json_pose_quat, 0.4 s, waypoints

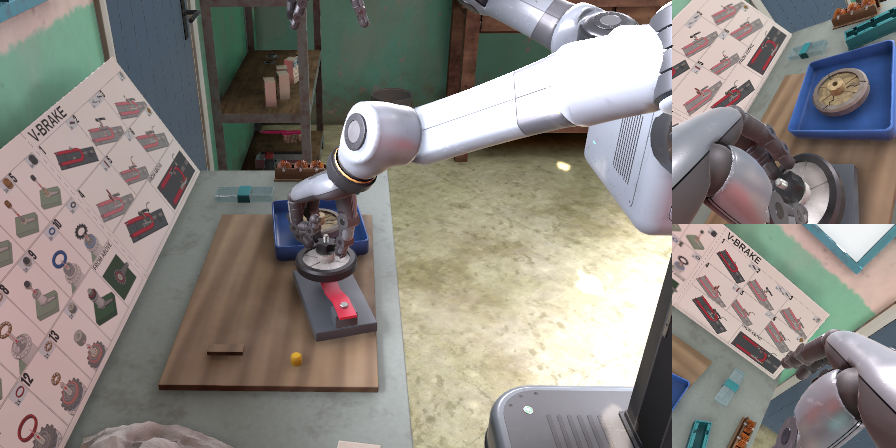R 575 -193 332, 0 0 -100, 100 0 0, 96, tips 17 -13 122, 29 106 123, 6 107 125, -18 107 121. L 569 153 98, 0 1 -100, -78 62 1, 34, tips 17 -21 124, 26 -72 125, 6 -72 125, -13 -41 67. Camera 522 952 581, 4 -87 -49, -100 -3 -1
{"right": {"position": [0.575, -0.193, 0.332], "rotation": [0.000, -0.707, -0.707, 0.000], "gripper": 0.096, "thumb": [0.017, -0.013, 0.122], "index": [0.029, 0.106, 0.123], "middle": [0.006, 0.107, 0.125], "ring": [-0.018, 0.107, 0.121]}, "left": {"position": [0.569, 0.153, 0.098], "rotation": [0.000, 0.434, -0.901, -0.006], "gripper": 0.034, "thumb": [0.017, -0.021, 0.124], "index": [0.026, -0.072, 0.125], "middle": [0.006, -0.072, 0.125], "ring": [-0.013, -0.041, 0.067]}}

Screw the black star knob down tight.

{"right": {"position": [0.575, -0.192, 0.332]}, "left": {"position": [0.570, 0.151, 0.098], "rotation": [0.001, 0.670, -0.743, -0.002], "index": [0.025, -0.073, 0.125]}}
